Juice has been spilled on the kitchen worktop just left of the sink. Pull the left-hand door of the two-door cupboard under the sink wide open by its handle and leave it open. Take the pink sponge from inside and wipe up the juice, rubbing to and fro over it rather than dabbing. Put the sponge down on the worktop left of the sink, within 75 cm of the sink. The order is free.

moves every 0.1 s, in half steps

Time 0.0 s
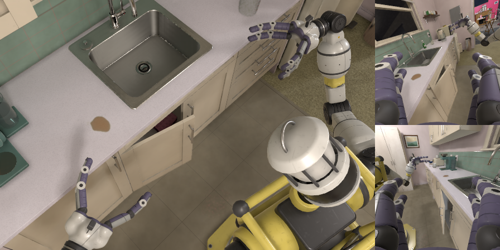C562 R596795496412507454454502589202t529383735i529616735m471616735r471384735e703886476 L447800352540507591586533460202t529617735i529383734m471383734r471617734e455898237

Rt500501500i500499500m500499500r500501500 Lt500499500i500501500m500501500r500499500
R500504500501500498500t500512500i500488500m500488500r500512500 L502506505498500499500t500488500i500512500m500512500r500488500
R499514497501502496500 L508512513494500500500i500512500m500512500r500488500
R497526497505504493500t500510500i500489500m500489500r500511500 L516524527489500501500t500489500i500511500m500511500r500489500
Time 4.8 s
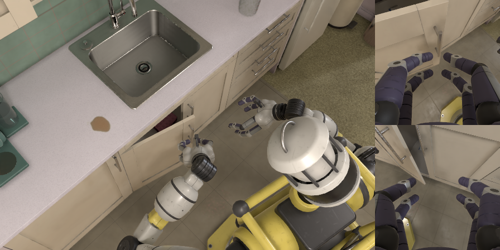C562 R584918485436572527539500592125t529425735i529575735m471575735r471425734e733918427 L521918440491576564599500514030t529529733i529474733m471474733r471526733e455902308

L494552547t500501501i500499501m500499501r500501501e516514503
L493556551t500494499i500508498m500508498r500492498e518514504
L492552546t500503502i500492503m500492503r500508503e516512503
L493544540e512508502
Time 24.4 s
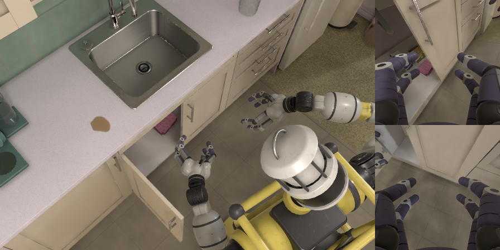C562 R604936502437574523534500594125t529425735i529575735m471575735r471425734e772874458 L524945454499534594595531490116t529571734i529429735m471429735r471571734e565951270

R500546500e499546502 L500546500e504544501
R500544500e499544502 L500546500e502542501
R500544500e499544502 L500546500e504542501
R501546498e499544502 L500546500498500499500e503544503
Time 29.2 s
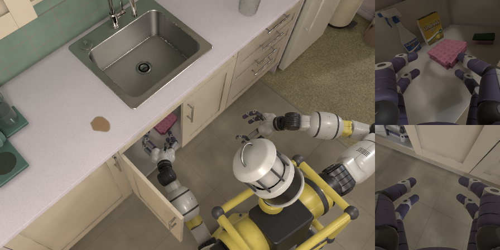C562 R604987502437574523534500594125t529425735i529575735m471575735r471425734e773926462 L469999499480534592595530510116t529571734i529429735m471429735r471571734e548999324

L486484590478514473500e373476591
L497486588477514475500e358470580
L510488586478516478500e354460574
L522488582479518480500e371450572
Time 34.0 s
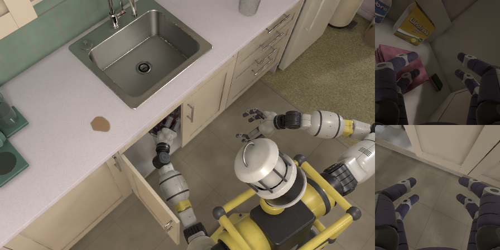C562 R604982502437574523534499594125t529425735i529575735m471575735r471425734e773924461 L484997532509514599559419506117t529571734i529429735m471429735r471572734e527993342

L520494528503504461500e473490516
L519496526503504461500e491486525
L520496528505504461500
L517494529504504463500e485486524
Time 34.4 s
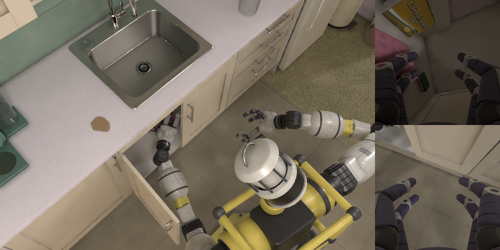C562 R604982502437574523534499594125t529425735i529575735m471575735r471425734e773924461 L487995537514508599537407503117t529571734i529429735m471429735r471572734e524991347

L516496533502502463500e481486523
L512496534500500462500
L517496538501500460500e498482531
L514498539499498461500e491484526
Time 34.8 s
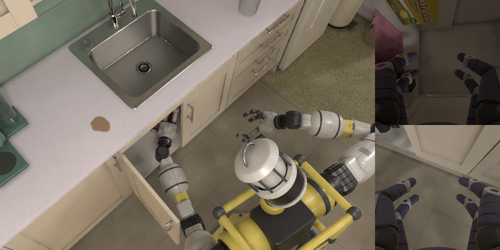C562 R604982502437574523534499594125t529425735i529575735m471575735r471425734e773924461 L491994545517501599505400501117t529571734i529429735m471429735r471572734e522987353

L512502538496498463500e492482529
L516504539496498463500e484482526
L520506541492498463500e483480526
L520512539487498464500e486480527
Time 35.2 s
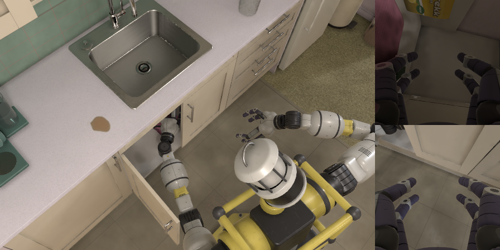C562 R604982502437574523534499594125t529425735i529575735m471575735r471425734e773924462 L495995553516501599477403505117t529571734i529429735m471429735r471572734e520983359

L523510538485500463500
L526516534483500464500
L526516530482502466500
L526516528480502467500
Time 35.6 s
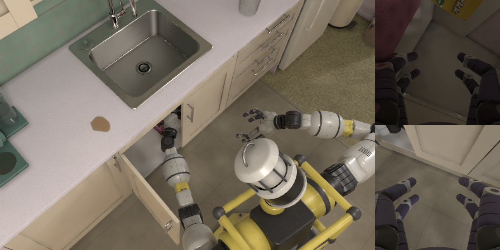C562 R604982502437574523534499594125t529425735i529575735m471575735r471425734e773924461 L500998560518507598453413515117t529571734i529429735m471429735r471572734e519979365

L520516522478502467500
L518518515477500469500
L514518509477500469500
L513516505477500469500e497486516
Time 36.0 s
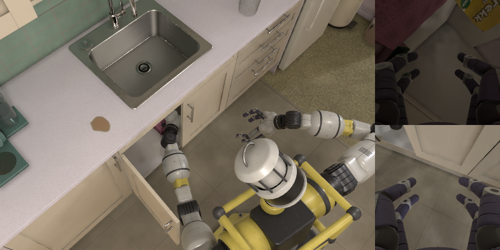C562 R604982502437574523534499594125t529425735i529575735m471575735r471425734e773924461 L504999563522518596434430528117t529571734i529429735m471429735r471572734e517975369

L507516498477500469500e499488515
L506514494478500467500e496490511
L504518489478500467500e480496504
L505518487478500467500e469498498
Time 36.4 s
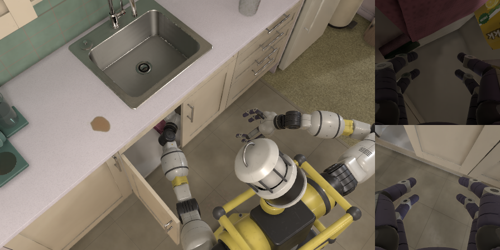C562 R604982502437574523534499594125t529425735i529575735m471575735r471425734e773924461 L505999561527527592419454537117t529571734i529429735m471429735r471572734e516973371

L506518483480500467500e475498500
L510516482482502466500
L515514482484504467500
L516516484487504470500
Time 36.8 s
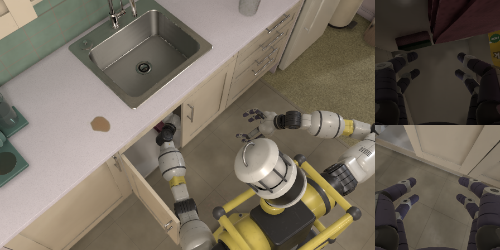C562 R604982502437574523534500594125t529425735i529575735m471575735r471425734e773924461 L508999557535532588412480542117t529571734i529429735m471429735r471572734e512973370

R500500500 L514514490491504478500
L510510495494502485500
L505502498
L503500499
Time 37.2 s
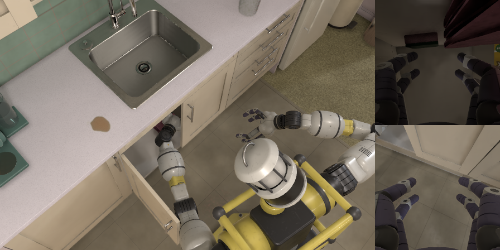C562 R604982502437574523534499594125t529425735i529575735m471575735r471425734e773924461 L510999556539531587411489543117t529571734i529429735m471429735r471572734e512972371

hold
hold
L511506498496502499500
L522512497491502495500
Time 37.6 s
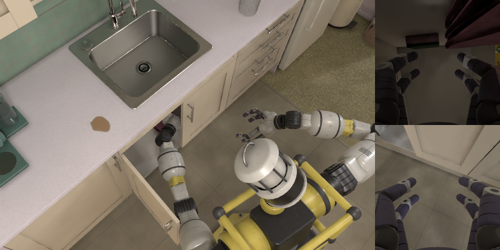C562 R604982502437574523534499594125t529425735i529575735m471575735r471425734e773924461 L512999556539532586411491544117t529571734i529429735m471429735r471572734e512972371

L533518497487502494500
L535520497487504495500
L530522500488504498500
L522522503488502498500
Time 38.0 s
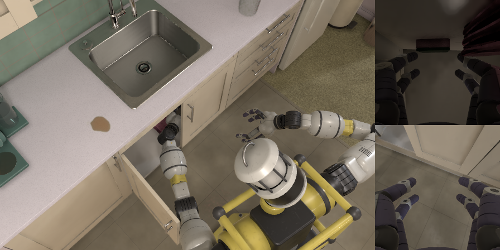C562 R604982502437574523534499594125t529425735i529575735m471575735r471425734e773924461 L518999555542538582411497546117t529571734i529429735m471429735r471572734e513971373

L513520505489500501500
L507518505492500504500
L502514505494502504500
L502512505495502502500
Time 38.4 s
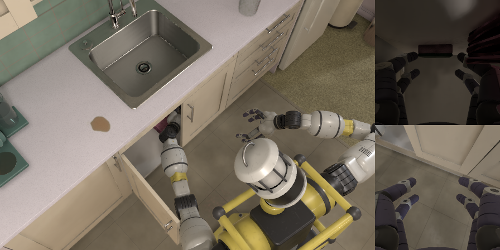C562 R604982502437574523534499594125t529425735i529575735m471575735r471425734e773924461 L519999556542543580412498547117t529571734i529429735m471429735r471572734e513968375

L501506504
hold
hold
hold
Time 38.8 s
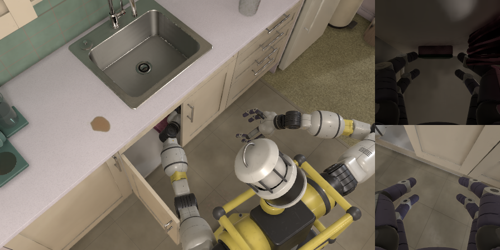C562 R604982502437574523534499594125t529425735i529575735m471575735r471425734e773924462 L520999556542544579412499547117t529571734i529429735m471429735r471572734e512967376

L497500501t500488500i500512500m500512500r500488500
hold
Lt500488500i500512500m500512500r500488500
Lt500488500i500512500m500512500r500488500
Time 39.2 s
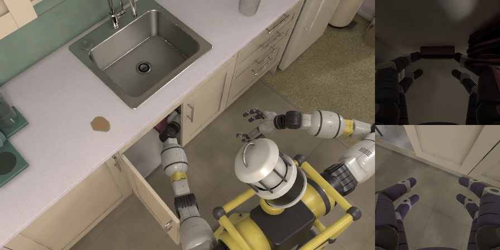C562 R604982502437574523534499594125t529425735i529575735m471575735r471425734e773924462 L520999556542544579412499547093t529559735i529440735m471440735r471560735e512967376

Lt500497500i500505500m500505500r500495500
Lt500485497i500522496m500520496r500480496
L497498501t500473494i500540490m500535491r500466491
Lt500467492i500548487m500541488r500459488
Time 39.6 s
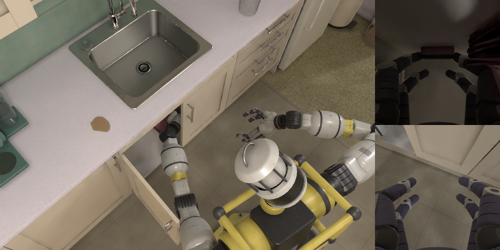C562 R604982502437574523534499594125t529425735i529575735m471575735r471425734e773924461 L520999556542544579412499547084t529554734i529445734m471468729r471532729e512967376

L497498501502500501500t500466492r500471492
L496498501508502503500t500470494i500540491m500509499r500491499
L495496502513502506500t500476496i500532494m500493505r500507505
L494496506516502508500t500483497i500522496m500484507r500516507
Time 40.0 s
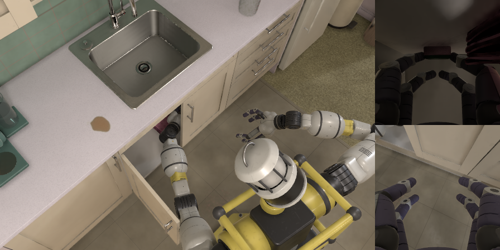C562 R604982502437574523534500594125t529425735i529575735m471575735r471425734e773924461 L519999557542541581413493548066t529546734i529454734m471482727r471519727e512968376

R500500500 L485488512519498507500t500489498i500515497m500483506r500517506
L468478512518488504500t500493499i500510498m500485504r500515504
L456476506515480501500t500496499i500507499m500488503r500511503e526530475
L453476501511476498500t500497500i500505500m500491502r500509502e524534468
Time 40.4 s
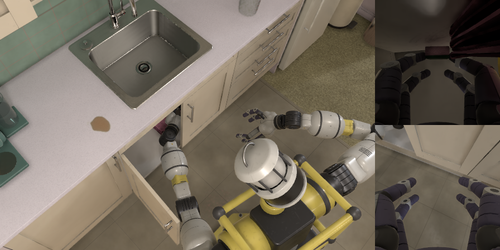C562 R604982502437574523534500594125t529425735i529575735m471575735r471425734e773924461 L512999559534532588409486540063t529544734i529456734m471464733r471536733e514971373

L456478499510478497500t500498500i500503500m500493502r500507502e511530468
L465480498509482499500t500499500i500502500r500505501e499524472
R498500499 L479488499507488498500m500497501r500504501e498516480
L492494499t500499500i500501500m500497500
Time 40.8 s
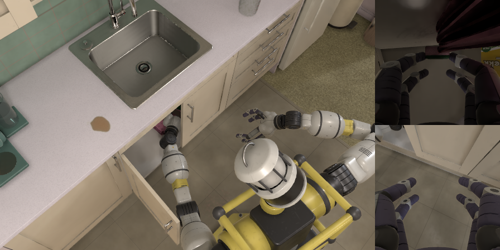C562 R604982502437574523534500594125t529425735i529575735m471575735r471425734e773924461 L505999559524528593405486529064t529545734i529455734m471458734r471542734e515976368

Lr500502500
Lt500499500m500498500
Li500501500r500501500
L496498501501496498500
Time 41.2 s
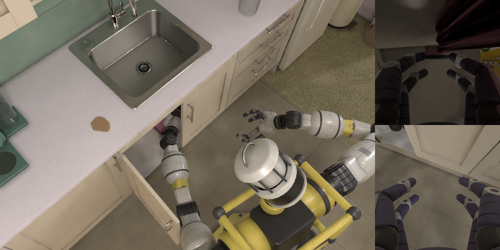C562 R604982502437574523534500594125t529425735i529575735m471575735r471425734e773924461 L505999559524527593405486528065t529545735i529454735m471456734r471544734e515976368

L485492499503492497500
L476486496506486496500r500501500
L466482495506482494500m500499500
L462480493506478494500
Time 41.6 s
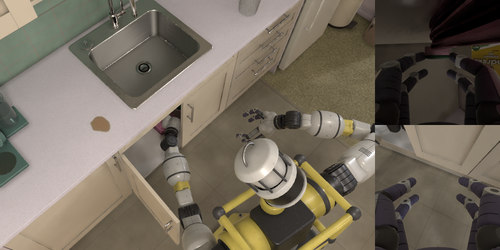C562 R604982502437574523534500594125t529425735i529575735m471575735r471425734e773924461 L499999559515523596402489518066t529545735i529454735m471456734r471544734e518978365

L458476492506478494500e511516481
L458476492506480496500e507514479
L455474491506480496500e517512487
L454472486503480497500e536510493
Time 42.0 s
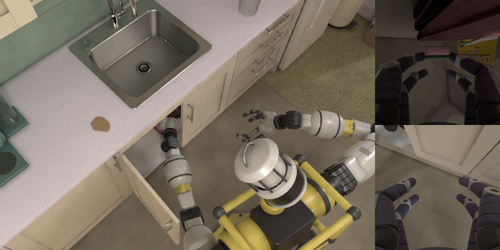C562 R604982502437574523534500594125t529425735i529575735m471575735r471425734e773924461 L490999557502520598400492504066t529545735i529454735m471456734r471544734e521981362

L445468483503480497500e546508497
L436460478501480496500e537506496
R500500500 L428462471499480496500e528506493
L424456463499480497500e515510488
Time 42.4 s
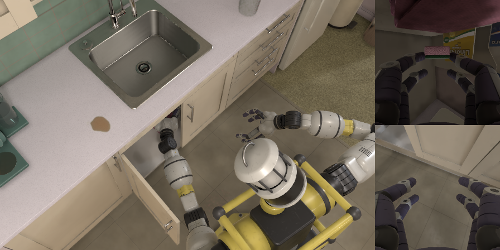C562 R604982502437574523534500594125t529425735i529575735m471575735r471425734e773924461 L476996552490520598401495491066t529545735i529453735m471456734r471544734e527983360

L423454459498482499500e514508490
L429462448496486499500e521510488
L439464439497490497500e524514481
L454474425499492496500e523524464
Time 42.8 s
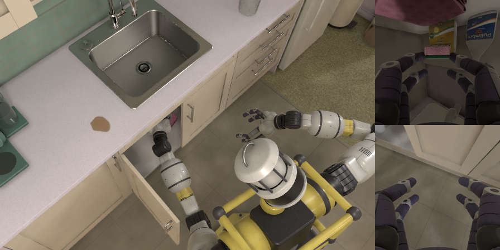C562 R604982502437574523534500594125t529425735i529575735m471575735r471425734e773924461 L461988540482522596402497483067t529546735i529453735m471456734r471544734e530985357

R500500500 L478490412502496494500
L502502408504498495500
L520508405504500495500
L532508407504500495500
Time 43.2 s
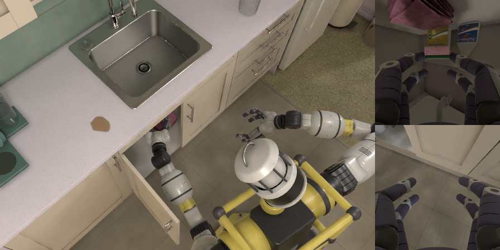C562 R604982502437574523534500594125t529425735i529575735m471575735r471425734e773924461 L462988521482522596402501481067t529546735i529453735m471456734r471544734e536993344

L538508409501500496500e548532423
L543506413501500498500e531532416
L547504413499500497500e522532406
L551502414e531526411
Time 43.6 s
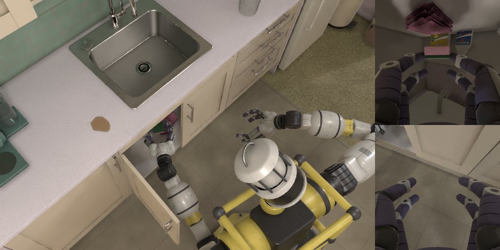C562 R604982502437574523534500594125t529425735i529575735m471575735r471425734e773924461 L469989504481523595402503480067t529546735i529453735m471456734r471544734e546999327

L556498418501502498500e545518420
L557500420e550512424
L561500422501504498500e550508422
L564500425e546506423
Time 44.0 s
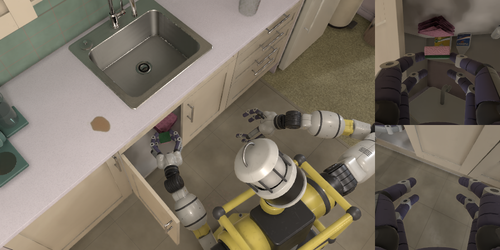C562 R604982502437574523534500594125t529425735i529575735m471575735r471425734e773924461 L482989485481524595402504480067t529546735i529453735m471456734r471544734e557999312

L566500426500504500500e545502418
L568502426500506500500e543500418
L567498428e539496418
L568502426501506498500e538494414
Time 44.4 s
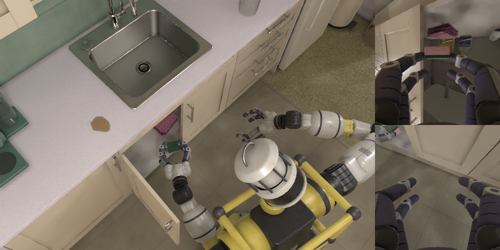C562 R604982502437574523534500594125t529425735i529575735m471575735r471425734e773924461 L495988470483524595402504481067t529546735i529453735m471456734r471544734e568999296

L572500428501506498500e539490412
L568502433e535486417
L568504433499506497500
L558502444
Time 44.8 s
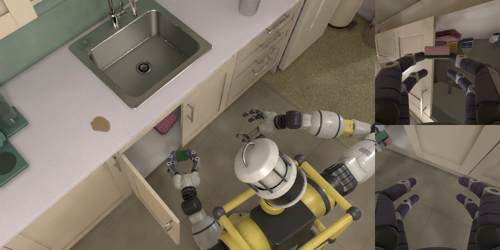C562 R604982502437574523534500594125t529425735i529575735m471575735r471425734e773924461 L507988457484525596402504483067t529546735i529453735m471455734r471544734e579997279

L543500462
L525502477
L512502489
hold
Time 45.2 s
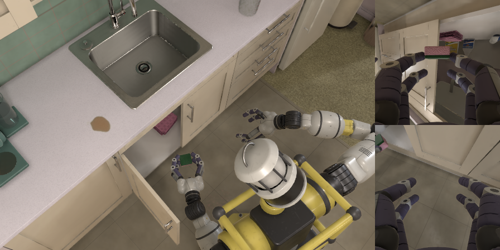C562 R604982502437574523534500594125t529425735i529575735m471575735r471425734e773924461 L512988451486525596401505484067t529546735i529453735m471455734r471544734e583994272

hold
hold
L500502500500502500500
L500500500
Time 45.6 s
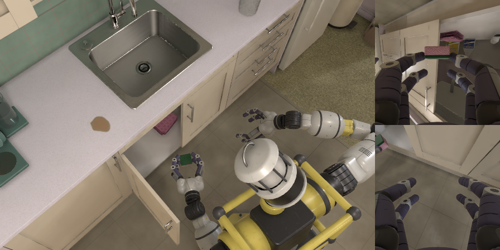C562 R604982502437574523534499594125t529425735i529575735m471575735r471425734e773924461 L513989451487525596401505485067t529546735i529453735m471455734r471544734e582995271

R500496500 L500496500e494500498
R500488500e501490498 L500488500e497492501
R500478500e501482496 L499480502e497484501
R500474500e501478496 L499472502e497476501
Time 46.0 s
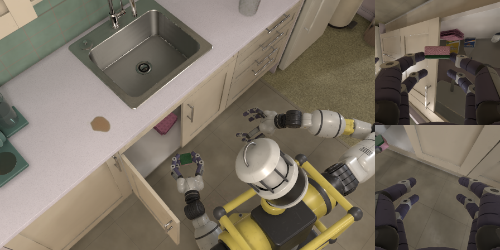C562 R604979502437574523534499594125t529425735i529575735m471575735r471425734e773922461 L512985451487524596401505485067t529546735i529453735m471455734r471544734e581994271

R500468500500500500500e500472494 L500466500e499470502
R500462500e500466494 L500460500e502464501
R500454500e500460494 L500454500e502458501
R500450500500500500500e499456496 L500450500e503456503
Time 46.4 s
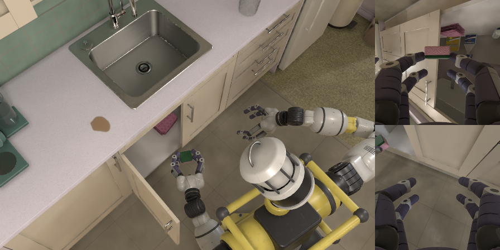C562 R604970502436574523534499594125t529425735i529575735m471575735r471425734e773915460 L513977451487524596401505485067t529546735i529453735m471455734r471544734e581987272

R499442502e499454497 L500444500e504456506
R500444500e499456497 L500446500e506456506
R500448500e499458497 L500448500e505456504
R500454500e499458496 L500452500e502456501
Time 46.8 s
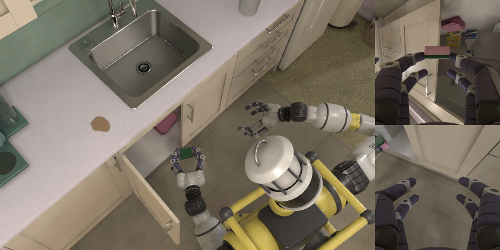C562 R604959502436573524534499594125t529425735i529575735m471575735r471425734e773906460 L513965451487524596401505485067t529546735i529453735m471455734r471544734e582977273

R500458500e499460496 L498458499e500458500
R500458500e499460496 L500458500e499458497
R500454500e499458496 L500454500e501456498
R500454500e499456497 L500456500e503456499
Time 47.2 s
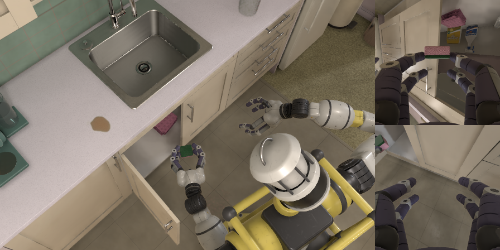C562 R604950502436573524534499594125t529425735i529575735m471575735r471425734e772897459 L512956451487524596401505485067t529546735i529453735m471455734r471544734e581968273

R500456500e499456497 L500456500e502456501
R500452500e501454498 L500452500e502456501
R502454501e499456497 L500454500e500456500
R500458500e499460497 L500460500e501458498
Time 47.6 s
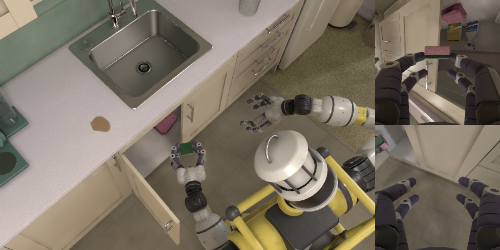C562 R604941502436574523534499594125t529425735i529575735m471575735r471425734e772888458 L512947451487525596401505485067t529546735i529453735m471455734r471544734e581959273

R500456500e499458497 L500456500e501456498
R501456498e499456497 L500454500e501456498
R500458500e499456497 L500458500e499456497
R500458500e499458497 L500458500e501456498
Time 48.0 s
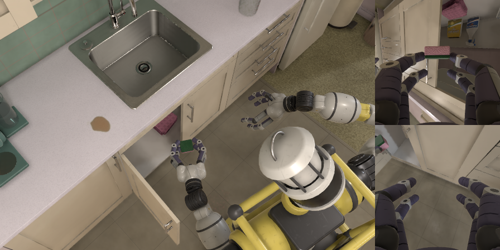C562 R604932502436574524534499594125t529425735i529575735m471575735r471425734e772880458 L512938451487525596401505485067t529546735i529453735m471455734r471544734e581950273

R500452500e501454498 L500452500e502454501
R501456498e501456498 L501454498e502456501
R500460500e498458499 L500460500e501458498
R500458500e498458499 L500458500e501456498
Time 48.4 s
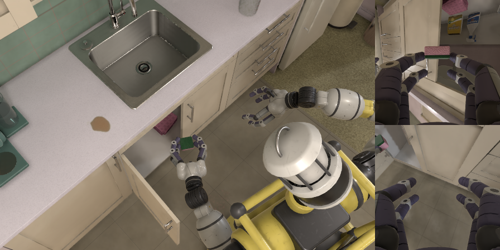C562 R604924502436574524534499594125t529425735i529575735m471575735r471425734e772870457 L512930451487525596401505485067t529546735i529453735m471455734r471544734e581941273

R500458500e498458499 L500460500e501456498
R500456500e500456500 L500456500e501456498
R500456500e500456500 L500456500e500456500
R500454500e500456500 L500454500e500456500
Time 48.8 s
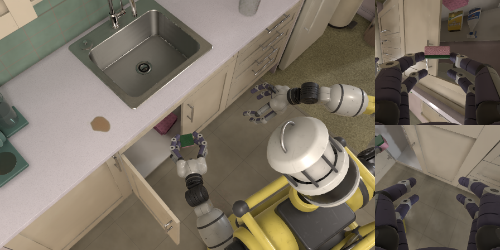C562 R604913502436574524534499594125t529425735i529575735m471575735r471425734e772861457 L512920451487525596401505485067t529546735i529453735m471455734r471544734e581932273

R501458498e500458500 L503458499e501456498
R500458500e500458500 L500460500e501458498
R500460500e500458500 L500460500e501458498
R500458500e500456500 L500458500e498456499
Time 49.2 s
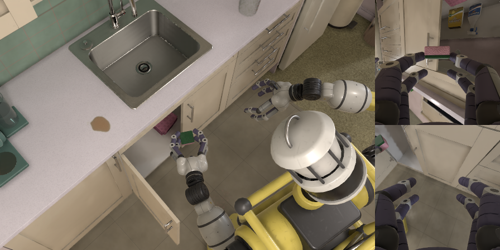C562 R604905502436574524534499594125t529425735i529575735m471575735r471425734e772853457 L513911451487525596401505485067t529546735i529453735m471455734r471544734e581923273

R500458500e498458499 L500458500e498456499
R500454500e500456500 L500454500e500456500
R500454500e499456502 L500454500e500456500
R501458498e500458500 L501458498e500458500
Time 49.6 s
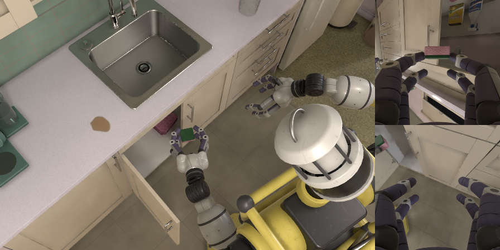C562 R604896502436574524534499594125t529425735i529575735m471575735r471425734e772844457 L513902451487525596401505485067t529546735i529453735m471455734r471544734e581914272

R500460500e500458500 L500460500e500458500
R500464500e498460499 L500462500e499458497
R500470500e499462497 L500468500e496458494
R500478500e499470497 L500478500e496468494
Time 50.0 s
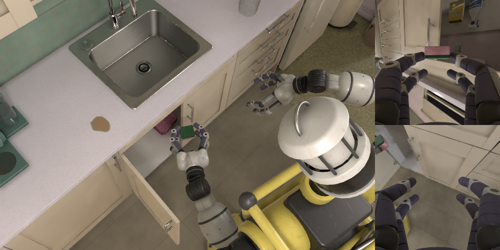C562 R604889502437574523534499594125t529425735i529575735m471575735r471425734e772836456 L513895451487525596401505485067t529546735i529453735m471455734r471544734e581906272

R502484501e500480500 L500484500e497480497
R502492501e500490500 Le500492500
L500496500
hold
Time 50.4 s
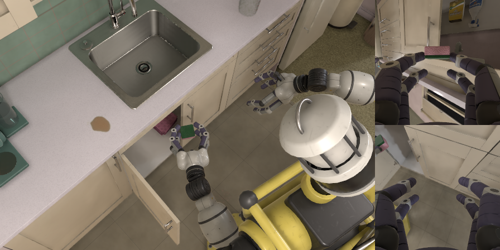C562 R604888502436574523534499594125t529425735i529575735m471575735r471425734e772833456 L513894451487525596401505485067t529546735i529453735m471455734r471544734e581903272

hold
L496490486494502498500
L493480470489506496500e480506502
L485466452480512495500e457514508
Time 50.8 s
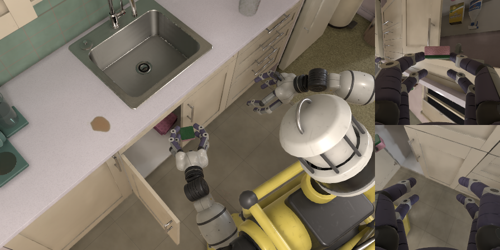C562 R604888502436573523534499594125t529425735i529575735m471575735r471425734e772833456 L512892447490530595401506487067t529546735i529453735m471455734r471544734e580903272

L478460442474516495500e433520523
L472452435467520497500
L467450436464522500500
L460448439463524502500
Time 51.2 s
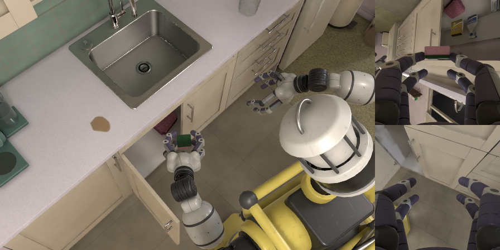C562 R604888502436573524534499594125t529425735i529575735m471575735r471425734e772833456 L507883433502549587400505499067t529546735i529453735m471455734r471544734e564908278

L451442441465526505500
L444436447471528505500
L437426451475530506500
L436422459479530505500
